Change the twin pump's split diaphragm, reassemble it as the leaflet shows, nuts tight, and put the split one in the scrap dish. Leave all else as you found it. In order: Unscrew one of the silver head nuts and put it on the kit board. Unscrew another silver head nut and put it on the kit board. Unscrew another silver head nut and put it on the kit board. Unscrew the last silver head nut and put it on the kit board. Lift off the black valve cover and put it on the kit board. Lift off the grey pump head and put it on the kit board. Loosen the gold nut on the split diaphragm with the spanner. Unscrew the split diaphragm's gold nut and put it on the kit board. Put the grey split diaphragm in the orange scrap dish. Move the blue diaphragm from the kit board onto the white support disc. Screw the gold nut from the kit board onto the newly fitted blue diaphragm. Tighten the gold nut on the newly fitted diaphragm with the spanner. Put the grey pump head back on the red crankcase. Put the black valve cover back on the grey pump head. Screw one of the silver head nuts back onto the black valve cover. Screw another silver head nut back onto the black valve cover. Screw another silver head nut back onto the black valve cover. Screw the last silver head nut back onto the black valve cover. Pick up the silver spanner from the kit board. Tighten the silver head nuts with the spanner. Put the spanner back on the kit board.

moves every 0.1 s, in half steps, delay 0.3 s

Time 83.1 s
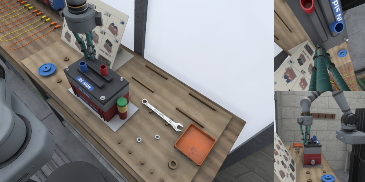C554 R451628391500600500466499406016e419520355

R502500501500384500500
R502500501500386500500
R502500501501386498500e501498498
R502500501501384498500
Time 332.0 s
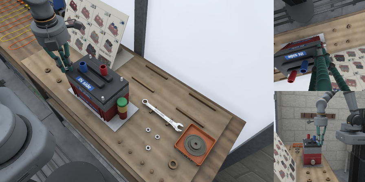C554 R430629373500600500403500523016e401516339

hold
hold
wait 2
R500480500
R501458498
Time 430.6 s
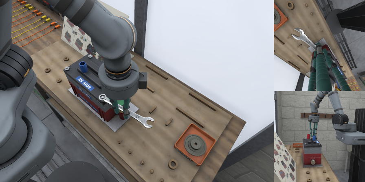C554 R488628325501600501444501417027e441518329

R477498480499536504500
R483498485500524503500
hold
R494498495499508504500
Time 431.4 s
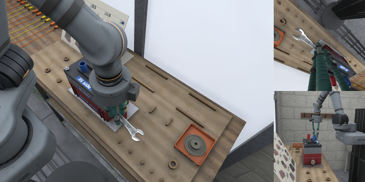C554 R483628321501600500423501436027e437516328

R507486504499488502500
R505474504500492500500
R499464504500490500500
R494460510500478500500
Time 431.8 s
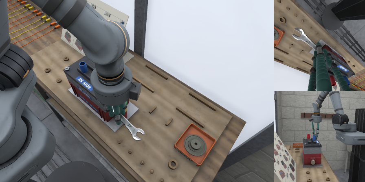C554 R484628321500600500426500433027e438517328

R489462530500446500500
R482464554500416500500
R472466571500402500500
R464466583500400500500
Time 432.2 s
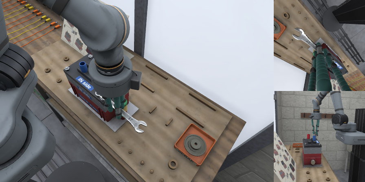C554 R484620323500600500437500423027e434515329

R457470588500402500500
R455474591500404500500
R452478591502406501500
R449480591502408501500
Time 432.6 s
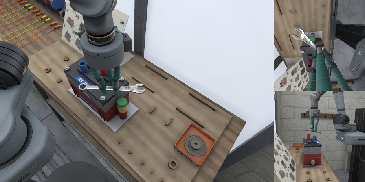C554 R477612339500600500506500400027e425513333

R446484588502410501500
R443488586502410501500
R440492583502408501500
R436496582502406501500e477506520
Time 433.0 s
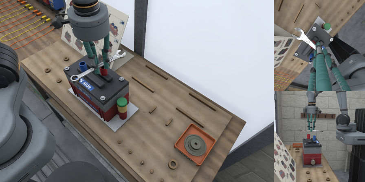C554 R466608359500600499570499429027e417513336

R433502579502404501500
R430506577503404500500
R431512572503400500500
R431522567500394500500
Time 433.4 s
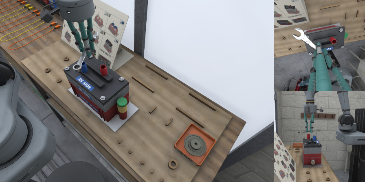C554 R453607377500600499600500492027e412514339

R437532556502396501500
R443544546502400501500
R459554531502422501500
R477558520503450500500
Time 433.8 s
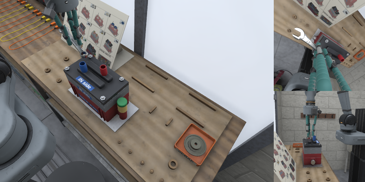C554 R438610393500600499576500565027e409515345

R489548509503476500500
R499532502502492501500
R503516497
R503504497500502500500
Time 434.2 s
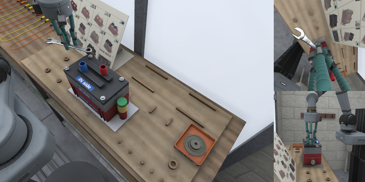C554 R430622399500600500534500594027e409517353

hold
hold
hold
hold
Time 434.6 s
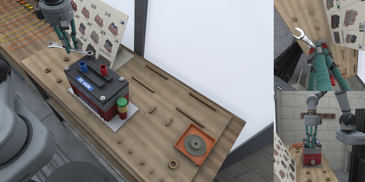C554 R430625399500600500533500595027e409518355

hold
R502502501
R502504501
R500506500
R500506500
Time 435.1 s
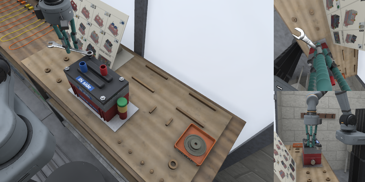C554 R430625399500600500533500594027e409518355

R497506500
R497504500
R498502499
hold
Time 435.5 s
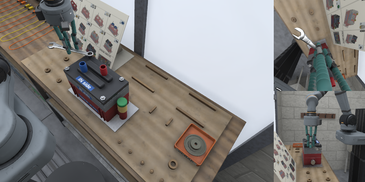C554 R430627399500600500533500594027e410518355

R501500498
R503500500
hold
R502500501
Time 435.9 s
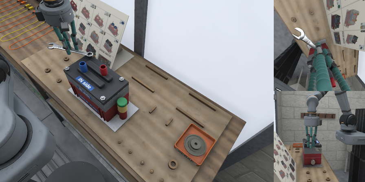C554 R430627399500600500533500595027e410518356

hold
R500500503
R499500502
R500500500
R500500500
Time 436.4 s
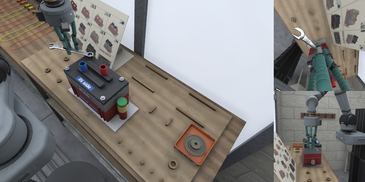C554 R430627399500600500533500594027e410519356

hold
hold
R500502500
R502506501500502500500
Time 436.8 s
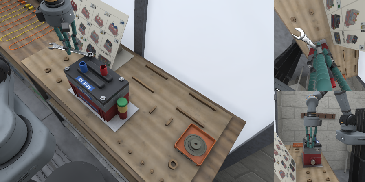C554 R430628399500600500533500594027e410519356

R503504508500512500500
R507500517502522501500
R510498519502528501500e501512514
R513500522503530500500
R513500522503530500500
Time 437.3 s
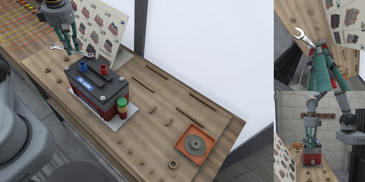C554 R430628400500600500537500593027e410519357

R516500522503532500500
R516500522503532500500
R517500520503532500500
R518500519503532500500
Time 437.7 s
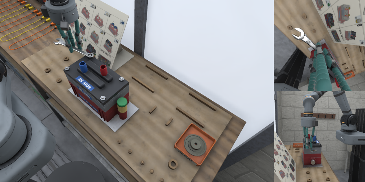C554 R432628404499600499554501584027e412522361

R520500517504534498500
R521500519503534497500
R522500517501534498500
R524500516501534498500
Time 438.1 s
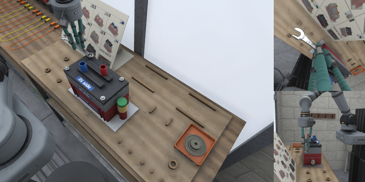C554 R436628408499600499571502571027e414523363

R524500516501534498500
R525500514503536497500
R526500513503534497500
R519500509501524498500
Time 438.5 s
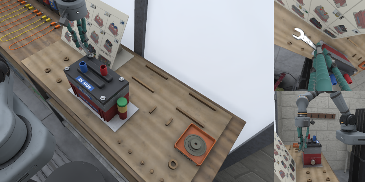C554 R439628410499600499584501554027e417525366

hold
hold
R499500502503498497500
R493498499503490497500
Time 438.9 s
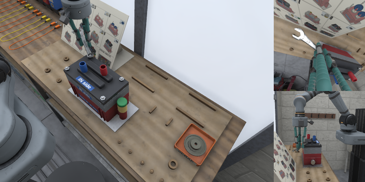C554 R443628412499600499592501539027e419526367

R491486498501488498500
R496474499
R495466496500496500500
R489464491500492500500
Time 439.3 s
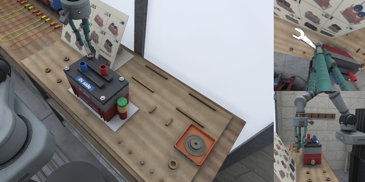C554 R443628412500600500591500541027e418526366

R468466472500482500500
R447474454499476502500
R431482439499472502500
R424492435498472499500
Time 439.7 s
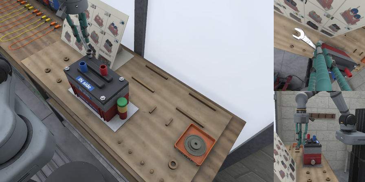C554 R441622411500600501589500546027e416523363

R424504435498472499500
R429512438497472500500
R444520451497474500500e464494468
R461528466499478502500e474500485
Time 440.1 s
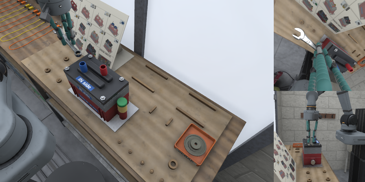C554 R427618399500600501578499563027e405516350

R479530481
R494524495
R500514500
R500504500
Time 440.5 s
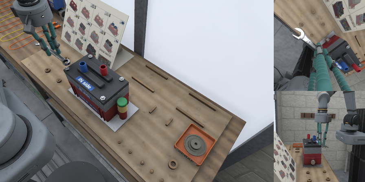C554 R415622389500600501564499577027e397514342

R498498499500500500500
R500498500
hold
hold
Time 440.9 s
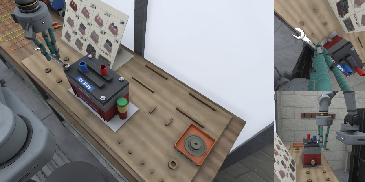C554 R414626388500600500563500578027e397515344

hold
hold
R500500500
R502502501
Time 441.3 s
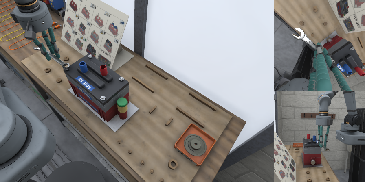C554 R414625388500600500563500578027e397515344

R502506501
R500508500
R498506499
R499504502
R499502502
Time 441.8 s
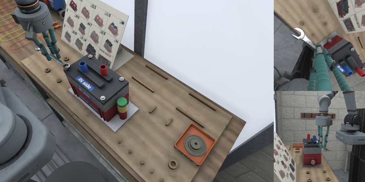C554 R414626388500600500563500578027e397515345

R500500500
R501500498
hold
R503500500
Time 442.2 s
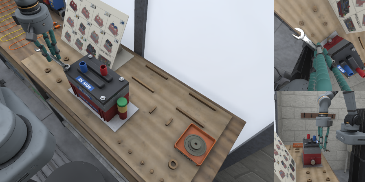C554 R414627388500600500563500578027e398516345

hold
R502500501
R500500503
hold
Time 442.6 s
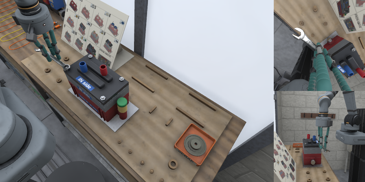C554 R414627388500600500563500577027e398515345

R500500500500498500500
hold
hold
hold
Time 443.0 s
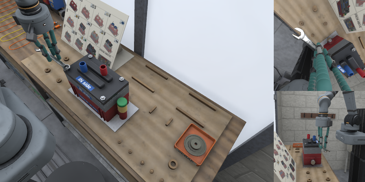C554 R414628388500600500563500577027e398516346

R500502500
R502506501500502500500
R508504509500512500500
R514500515500524500500
R518498516500528500500
R521498516503530500500
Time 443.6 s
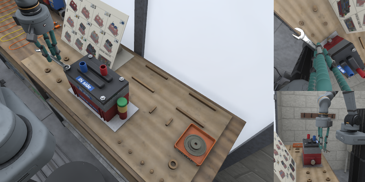C554 R414628388500600500563500577027e398516346

R521498516503532500500
R522500514501532498500
R523500513501532498500
R523500513501532498500
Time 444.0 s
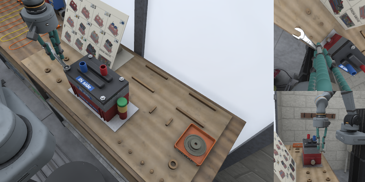C554 R417628391499600499577501563027e400517349

R525500511501534498500
R526500510501534498500
R527500508501534498500
R529500507501534498500
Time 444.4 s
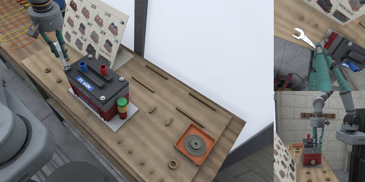C554 R422628393499600500590501544027e403518351

R527500505501534498500
R529500504501536498500
R530500502501536498500
R528500501501534498500
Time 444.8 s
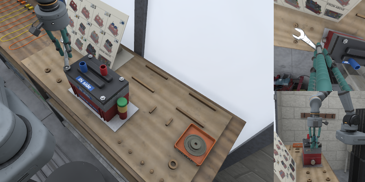C554 R426628395499600500597501523027e406519353

R521500500501524498500
hold
hold
hold
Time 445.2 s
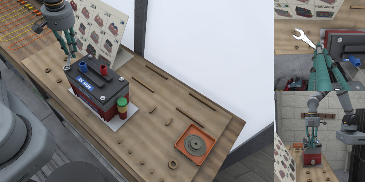C554 R431628395499600500600501502027e408519354

R500500500500498497500
R493498502500490497500
R493486502500490500500
R497470500500494500500
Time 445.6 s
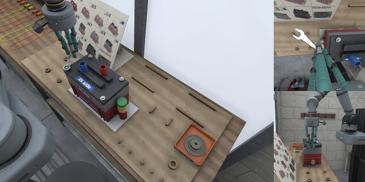C554 R432628395499600500600501499027e409519354

R507458501500502500500
R518452500500510500500
R547448501500524500500
R575452502500538500500
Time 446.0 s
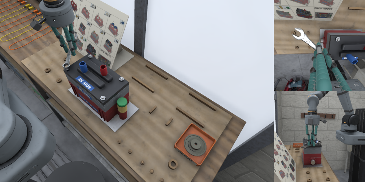C554 R431624396500600500600500503027e407518352

R596460500499542502500
R603468498499540502500
R606474492500538500500
R604480485501536498500
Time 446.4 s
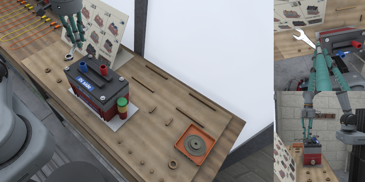C554 R443613396500600500598500481027e411517350

R604486479501538498500
R605490472501538498500e558516503
R602494462501538498500
R595500456501540498500
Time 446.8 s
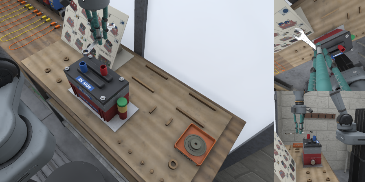C554 R467608393499600500589501454027e425519353

R593508446498544499500
R587516441500544500500
R577528434501546498500
R565540432500548497500
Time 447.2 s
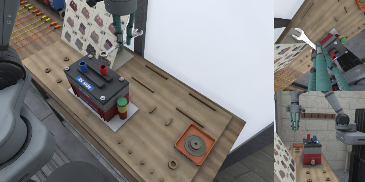C554 R489608384499600500570501429027e439522352

R546554445498542499500
R527562463500530500500
R513552482501516498500
R504534495500504497500
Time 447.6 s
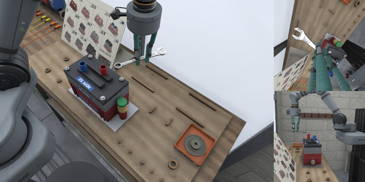C554 R505615370499600500541500409027e451525348

R497516500
hold
R500500500
hold
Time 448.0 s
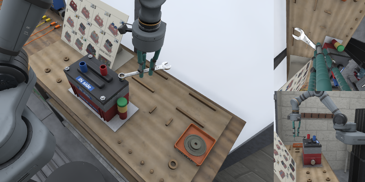C554 R507625366500600500531500405027e456528348

hold
hold
hold
hold
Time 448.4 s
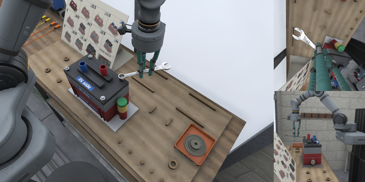C554 R507626367500600500531500405027e456528348

hold
R500502500
R500506500
R500506500
R502504501500502500500
R499502502
hold
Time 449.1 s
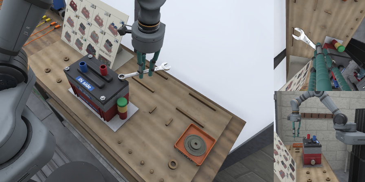C554 R507627367500600500531500405027e456529348

hold
R498500499
R498500499
hold
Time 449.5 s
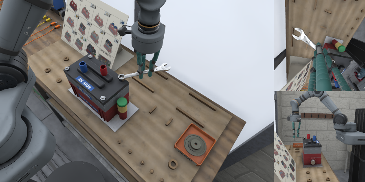C554 R507627367500600500530500405027e456529348

R501500498
hold
hold
R502500501
hold
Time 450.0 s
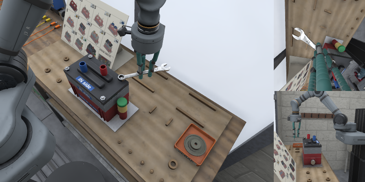C554 R507627366500600500530500405027e456529348

hold
hold
R500502500
R500504500500502500500
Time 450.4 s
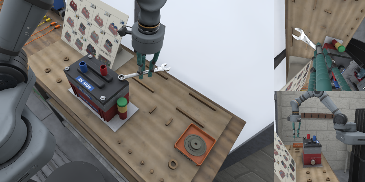C554 R507627367500600500530500405027e457529348

R502504491500514500500
R504500480501526498500
R504500477501532498500
R504500474500532500500
R501500474499534502500
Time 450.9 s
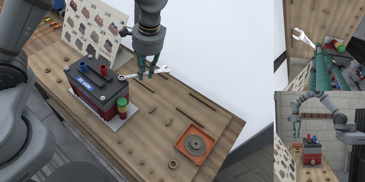C554 R507628365499600500524500403027e457529348

R500500473500534500500e492504488
R498500475500534500500
R497500473497536500500
R495500472499536502500
